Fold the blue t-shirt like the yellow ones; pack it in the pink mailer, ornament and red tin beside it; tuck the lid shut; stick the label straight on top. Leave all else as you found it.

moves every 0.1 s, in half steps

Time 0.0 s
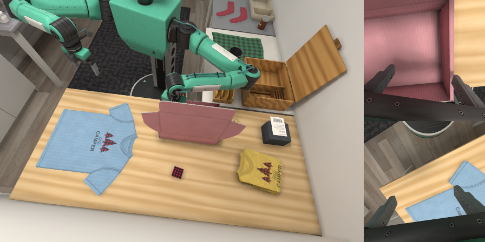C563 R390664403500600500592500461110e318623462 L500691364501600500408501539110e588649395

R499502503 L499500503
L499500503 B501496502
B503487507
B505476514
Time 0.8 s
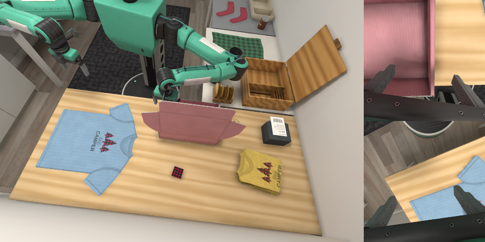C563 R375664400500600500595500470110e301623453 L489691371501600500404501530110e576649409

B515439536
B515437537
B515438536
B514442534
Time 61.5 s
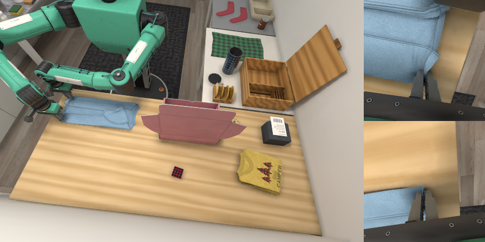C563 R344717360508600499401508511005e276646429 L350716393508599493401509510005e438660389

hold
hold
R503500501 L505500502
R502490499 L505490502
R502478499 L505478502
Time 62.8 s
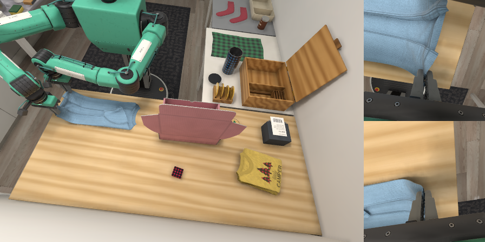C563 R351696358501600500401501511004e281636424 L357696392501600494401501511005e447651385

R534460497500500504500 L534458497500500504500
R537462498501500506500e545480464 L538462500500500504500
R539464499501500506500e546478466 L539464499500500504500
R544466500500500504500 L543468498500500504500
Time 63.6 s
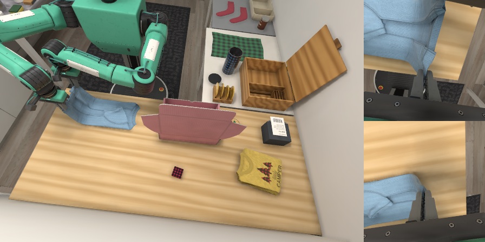C563 R368682356494600501401494511004e297625414 L374681390493600495401494511005e467646381

R552480498500500504500 L550482499502500504500
R549482497500500504500 L550482499502500504500
R552486498500500504500 L551484496500500504500
R552488498500500504500 L551488496500500504500
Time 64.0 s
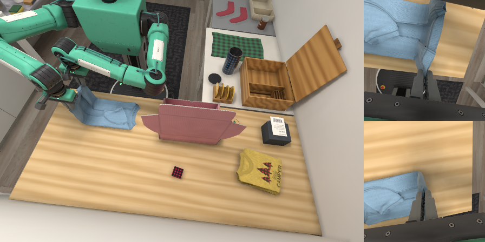C563 R379678355491600501401491511004e306622409 L385677389490599495401490511005e478647381

R552490498500500504500 L552490498502500504500
R552492498500500504500 L552492498502500504500
R554496497500500504500 L552496498500500504500
R554500497500500504500 L552500498500500504500
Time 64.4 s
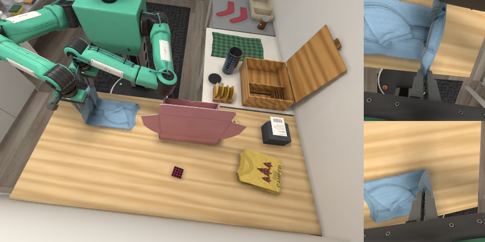C563 R390676354487599501401487511004e317621405 L396675388487599496401487511005e491648382

R554504497500500504500 L554504497500500504500
R552508498500500504500 L551506496502500504500e561520514
R552510498500500504500e570512479 L551510496502500504500e561520518
R549510497500500504500 L549510497500500504500
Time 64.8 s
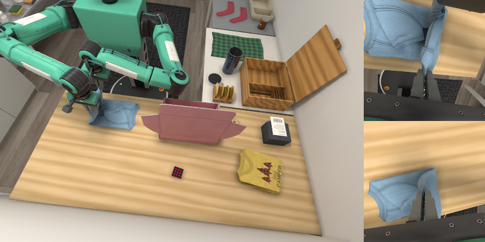C563 R401677353484599502402484511004e330621401 L407677386483599496402484510005e504651385

R549510497500500504500 L550512499500500504500
R550518499500500504500 L550516499500500504500
R549516497500500504500 L547516498502500504500
R547518498500500504500 L547516496502500504500
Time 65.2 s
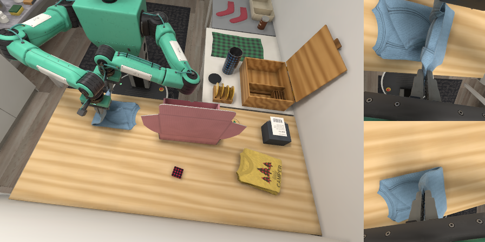C563 R412680351480598502403480511004e342621399 L419680385480598497403480510005e517655390

R546520499500500504500 L545520497500500504500
R546524499500500504500 L545524497501500506500
R544528500500500504500 L541528499501500506500
R540532501500500504500 L539532499500500504500
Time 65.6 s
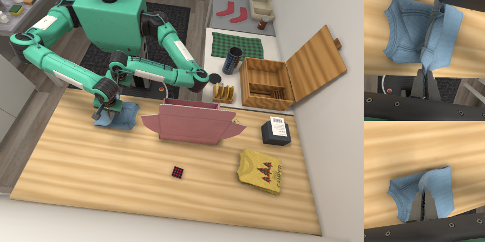C563 R423685350477597503403477511004e354624398 L429685384476597497403476510005e530660397

R536536501500500504500 L537534498500500504500
R533540500498498505500 L533538500500500504500
R530542499499498507500 L530540499500500504500
R527544501501500506500 L526544499500500504500
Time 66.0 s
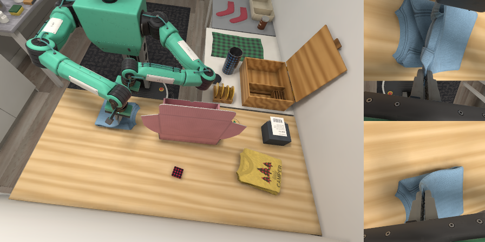C563 R431693349472596502405472510004e365630397 L437693383472596497404473511005e539664405

R521546502500500504500 L522546501501500506500
R516548501500500504500 L518548501501500506500
R514550502501500506500 L513548500501500506500
R510546502500500504500 L509546500500500504500
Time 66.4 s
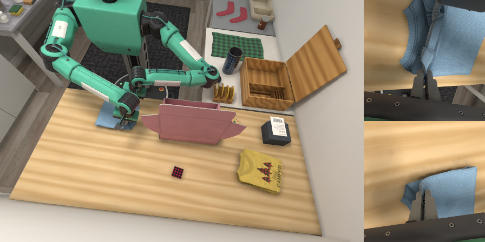C563 R435703349468595504406468510004e373636398 L441703383468595498406468510005e546670412

R505538502500500504500 L505540502500500504500e508514512
R502528504 L503528503e503512507
R500520504 L501518502e498512501
R497512503 L499510503
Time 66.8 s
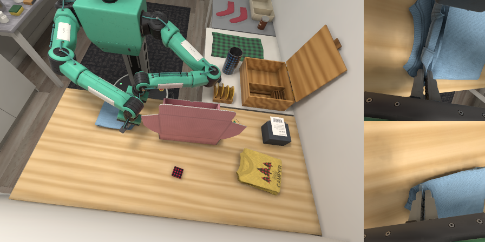C563 R436710349466594504406466510004e376640398 L442710383466594498407466511005e548671415

hold
hold
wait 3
L495502503501500502500
hold
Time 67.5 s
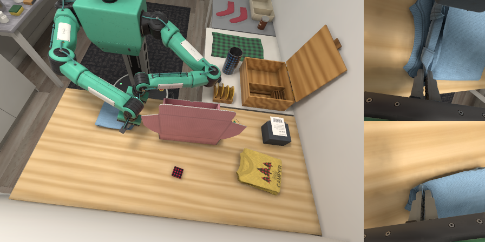C563 R436711349466594504406466510004e376641398 L442710383465594498407466510005e548672415

hold
R498500505501500502500
hold
R500500504 L499500503
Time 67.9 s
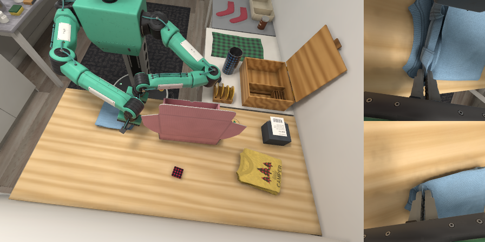C563 R436710349466594504407465510004e377641398 L442710383465594499407465510005e548672415

R503502503499500498500 L501500502
R510502502498500496500 L505502502
R510502502497500495500 L505502502
R508502503499500494518 L505502502499500498517
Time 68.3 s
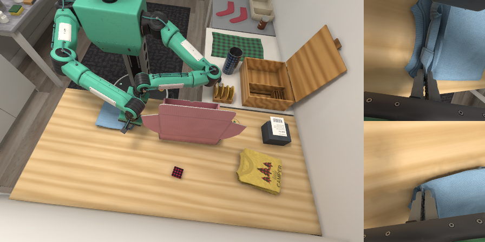C563 R438711349468595503406468510004e378641398 L443710383465594499407465510005e549672416

R510500502500500491500 L509500500498500496500
R514500502499500487521 L513500500498500492520
R519498502497500484500 L520498500499500487500
R521498503499500483504 L522496501499500483505
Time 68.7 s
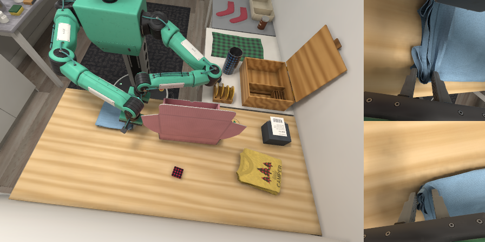C563 R442711348476597502403476510029e376641398 L446710382470595498405471511029e549670416

R521494502499500483500 L522494501499500483500
R519490502498500486500 L520492500498500486500
R510492502498500492500 L512494501498500492500
hold
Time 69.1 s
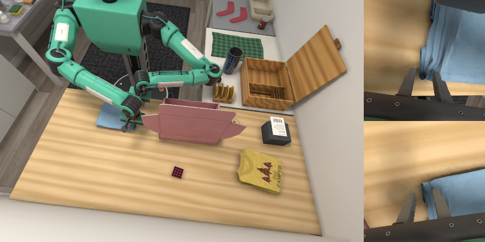C563 R446709348486599501402485510033e374641397 L451709382480598497403480511034e549668415

hold
hold
R497488503500500496503 L499490503500500496500
R497476503498500492506 L499478503500500491505
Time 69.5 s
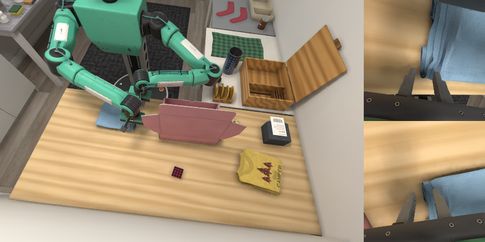C563 R446707348488599501401488510039e374641397 L451707382482598497402482511034e548668414

R495462503498500486500 L499464503501500488500
R489454501499500483505 L499456503500502487510
R470456501499496483500 L494458501501510484500
R448464502497490484503 L490464498501520484503
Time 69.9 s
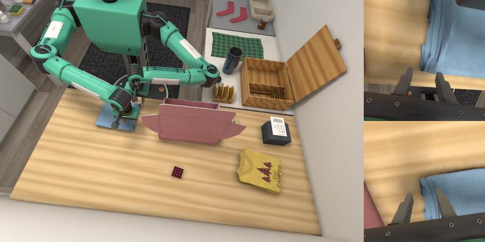C563 R442698347499600500400499508047e363636396 L451698382492600498402493516047e543664408

R435474503499484487500 L486474498500528487500
R434482506498482492500 L486482498500530491500
R437488507499482494500 L488488499499532494500
R439490506499482494503 L488492499500532496503
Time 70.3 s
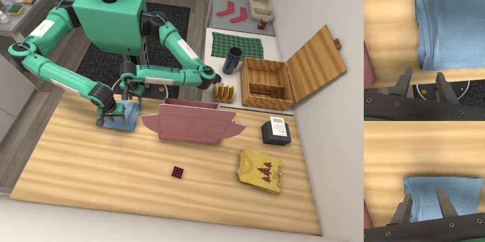C563 R428694348506600499400506495050e345634396 L448695381498600499408499538050e538661403

R443494506499480494500 L485494496500532496500
R445496505498478496500 L486496493501532497500
R450500506498476496500 L488500492502532499500e480496485
R454500506498476496500 L490502489500532500500e483488488
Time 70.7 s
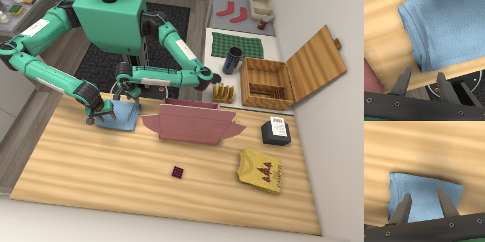C563 R417694349510599499403509478050e331635398 L446694378500600501419500559050e534660400

R457500507499474498500 L491500484500530500500e481492487
R457502507499472498500 L488500484502530499500e480502485
R457504507498470496500 L489502481503532501500e477502484
R459502506498470496500 L488502479501532502500e475508485
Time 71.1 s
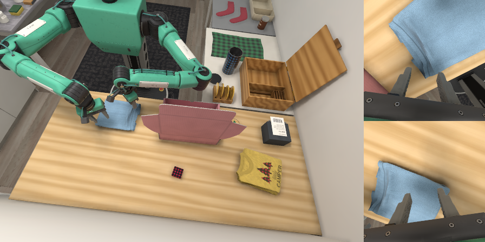C563 R408694349512599500410511457050e322637400 L444694374500600502436498577050e532657398

R463500506499468498500 L489500476500532500500e475510485
R468500506499468498500 L491502476502530499500e475508485
R469504505497468499500 L491504476503530501500e475506485
R471504504497468497500 L491504476501530502500e475502485
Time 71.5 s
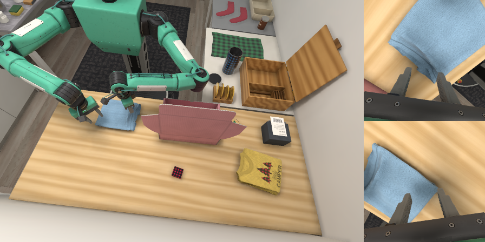C563 R401694350513599502423511437050e315638402 L442695368500600504455497589050e529658396

R476502505498468496500 L493502475501528502500e475502485
R480502505499470498500 L493500475501526502500e474510486
R485504505497470499500 L493502475501526502500e471510485
R489506505497468499500 L493506475501526502500e474506486
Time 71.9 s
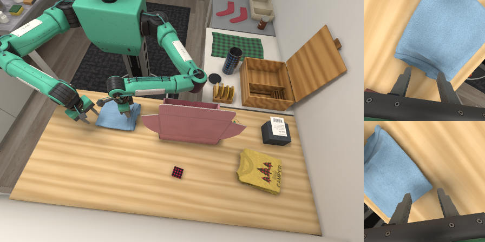C563 R397695351514599503441511420050e312640403 L440695362500600505475495597050e526658395

R493508503497468499500 L494508472500526500500
R495508503497468497500 L494508472502524499500
R495512504497468497500 L495512474503522501500
R495516504497470499500 L495516474501522502500
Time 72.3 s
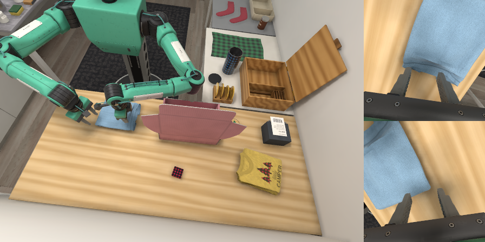C563 R396697351515599505462510408050e311642404 L439697355501600507492493599050e522658393

R495518504497470499500 L496516473501520502500
R498520505499470498500 L496516473501520502500
R498518505499472498500 L495516476501518502500
R499514503497476499500 L496516482501514502500
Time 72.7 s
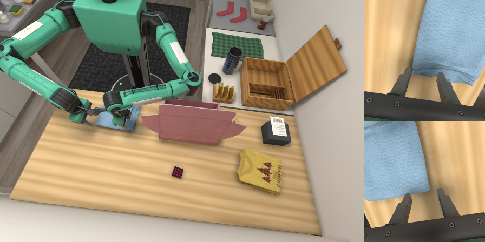C563 R395701351514599507483509402050e311645403 L438701349501600508507492599050e520659391

R499512503497482499500 L496512486500508500500
R500510504499488498500 L498508490500506500500
R500506504499494498500
hold
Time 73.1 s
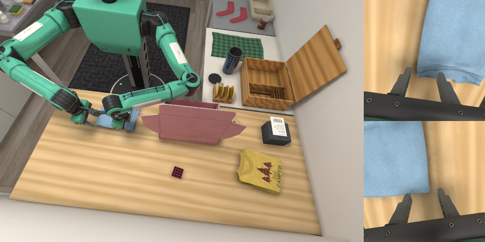C563 R395703351515599507491509401050e311646403 L438702347501600509511491599050e518660391

hold
hold
R499500503
hold
R496500502
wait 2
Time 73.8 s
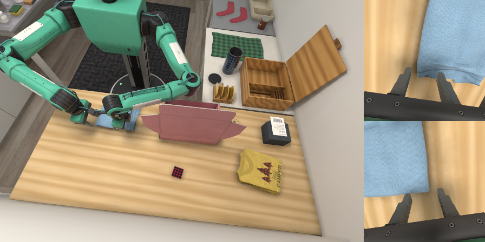C563 R395703351515599507490508401050e310646404 L438702347501600508511492599050e518660391

hold
R502506504 L499506503
R502512504 L498512501
R503518503499500498500 L498518501
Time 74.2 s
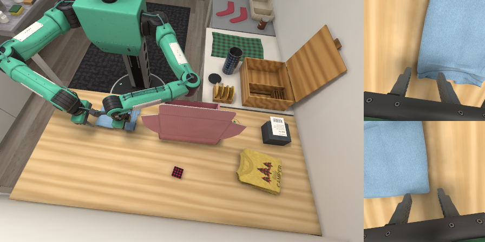C563 R395704351515599507490509401050e310647403 L438704347501600508511492599050e518661391

R503522501 L498524501
R503528503499500498500 L497530499
R505532502501500497500 L497532499
R505532502500500496500 L497530499
